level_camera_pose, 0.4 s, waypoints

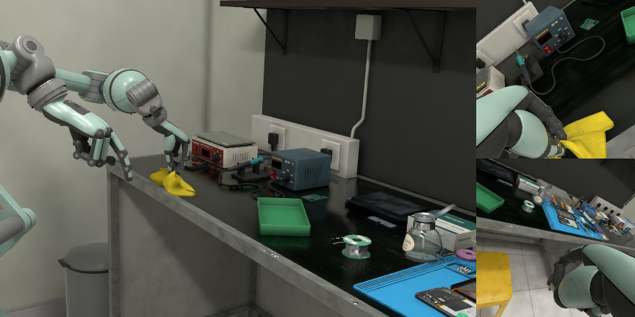R -240 268 946, 1 100 0, 99 -1 -10, 0, tips 33 78 94, 29 109 121, 5 40 64, -10 38 59. L -161 396 1504, -10 99 -5, -83 -11 -55, 0, tips 14 -45 125, 24 -58 126, 7 -60 125, -10 -43 56. Camera 460, 1 23 97, 100 -4 0
R440567486501600500599499490000t500500500i500500500m500500500r500500500 L460599626490599495417489445000t500500500i500500500m500500500r500500500

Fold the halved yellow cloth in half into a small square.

L461597627490599494417488445000t502486495i498508497m500505498r500501501
